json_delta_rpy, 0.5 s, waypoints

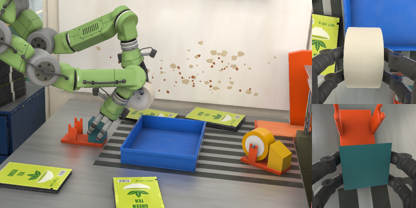R 304 33 54, -45 32 -83, 34 92 17, 53, tips 19 -35 146, 18 35 146, -18 34 146, -18 -35 146. L 442 122 175, 23 4 -97, -30 -95 -11, 42, tips 18 28 146, 18 -30 146, -18 -30 146, -18 29 146. Camera 350 -1641 721, 8 94 -32, 100 -7 4

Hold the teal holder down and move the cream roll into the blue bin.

{"right": {"position": {"x": 0.1, "y": -0.8, "z": -3.3}, "rotation": {"roll": 0.4, "pitch": -0.1, "yaw": 0.1}, "grip": 0.31, "thumb": {"thumb_x": -0.2, "thumb_y": 29.7, "thumb_z": -9.9}, "index": {"index_x": 0.0, "index_y": -45.0, "index_z": -18.8}, "middle": {"middle_x": 0.0, "middle_y": -44.9, "middle_z": -18.8}, "ring": {"ring_x": 0.0, "ring_y": 44.4, "ring_z": -18.3}}, "left": {"position": {"x": 89.0, "y": -46.4, "z": -40.2}, "rotation": {"roll": -6.6, "pitch": -2.3, "yaw": -5.0}, "grip": 0.22, "thumb": {"thumb_x": 0.0, "thumb_y": -29.3, "thumb_z": -12.0}, "index": {"index_x": 0.0, "index_y": 42.3, "index_z": -19.4}, "middle": {"middle_x": 0.0, "middle_y": 42.3, "middle_z": -19.4}, "ring": {"ring_x": 0.0, "ring_y": -40.9, "ring_z": -18.0}}}
